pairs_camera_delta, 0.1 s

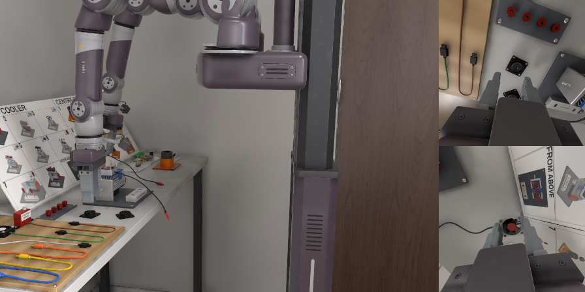R -387 8 1474, -20 95 22, -94 -25 23, 39. L -326 125 1133, -1 98 18, 8 -18 98, 42. Base. Camera 1159, 1 -98 -19

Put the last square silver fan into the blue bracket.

R: position x=-1 y=-19 z=-7 rotation rx=+0.4 ry=+0.8 rz=+4.0 grip=-6 | L: position x=-1 y=+0 z=+0 | base forward=+0 left=+0 turn_left=+0.0
